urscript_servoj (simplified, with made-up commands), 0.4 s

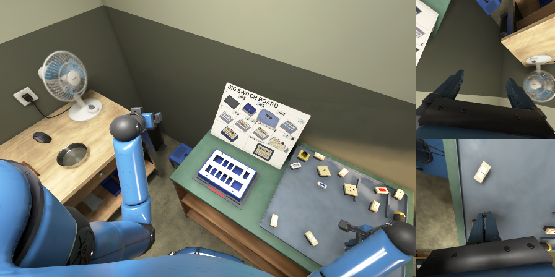R joints 48 -6 121 -1 -113 50, 283 -448 115, 2 -3 -100, 99 -15 2, 8. L joints 17 6 133 0 -87 0, 542 359 319, 75 23 -62, -30 96 0, 94. Torso joints 737. Base. Camera 102 16 854, 58 13 -80, 21 -98 0
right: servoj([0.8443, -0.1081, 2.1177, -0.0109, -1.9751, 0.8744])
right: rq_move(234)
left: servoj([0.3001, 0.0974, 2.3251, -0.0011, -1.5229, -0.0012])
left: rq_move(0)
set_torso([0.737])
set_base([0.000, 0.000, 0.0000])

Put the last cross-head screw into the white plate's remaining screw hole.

right: servoj([0.4304, -0.1186, 2.1270, -0.0009, -1.9751, 0.9414])
right: rq_move(255)
left: servoj([0.3015, 0.0977, 2.3246, 0.0009, -1.5227, -0.0020])
set_base([0.000, 0.000, -0.0001])
